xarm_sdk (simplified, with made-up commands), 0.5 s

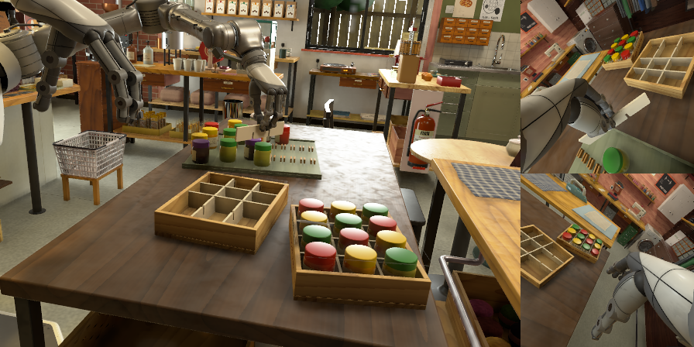R 616 -292 253, 0 0 -100, 100 0 0, 104, tips 9 -10 133, 25 112 135, 6 113 135, -11 113 131. L 742 257 133, -1 -2 -100, -83 56 -1, 0, tips 17 -44 134, 26 -59 135, 7 -58 135, -11 -46 60. Base. Camera 938 -800 365, -17 93 -32, 98 20 6
right.set_servo_cartesian([616.3, -291.9, 253.3, -179.9, 0.0, 90.0])
right.set_gripper_position(850)
right.move_thumb(8.8, -10.0, 133.1)
right.move_index(24.9, 112.3, 134.9)
right.move_middle(6.5, 112.7, 135.3)
right.move_ring(-11.4, 113.1, 131.3)
left.set_servo_cartesian([742.1, 256.7, 132.7, -179.6, -1.2, -124.4])
left.set_gripper_position(0)
left.move_thumb(17.4, -43.5, 134.0)
left.move_index(25.6, -58.5, 135.2)
left.move_middle(6.6, -57.8, 135.2)
left.move_ring(-10.8, -46.4, 59.9)
base.move(0.0, 0.0, 0.0)

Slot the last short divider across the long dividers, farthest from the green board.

right.set_servo_cartesian([616.5, -292.2, 253.1, -179.9, -0.1, 90.0])
right.move_thumb(8.8, -9.9, 133.1)
right.move_index(24.9, 112.2, 134.9)
right.move_ring(-11.4, 113.0, 131.4)
left.set_servo_cartesian([738.6, 133.2, 132.8, -178.7, -1.8, -145.5])
left.move_thumb(18.4, -63.5, 125.0)
left.move_index(23.4, -48.5, 131.3)
left.move_middle(5.8, -47.3, 130.1)
left.move_ring(-10.7, -45.6, 60.5)
